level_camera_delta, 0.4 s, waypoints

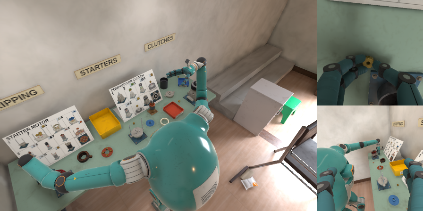R 109 654 839, -79 16 -60, -57 16 80, 126, tips 0 -75 146, 12 74 147, -12 74 147. L -691 1070 362, 6 100 -5, 76 -1 66, 10, tips 0 13 144, 12 -16 146, -12 -12 145. Base. Camera 1087, 0 73 68, 100 0 0

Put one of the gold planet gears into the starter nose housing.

R500500500 L508388506501503503490t500489495i500511496m500506498 B500500500
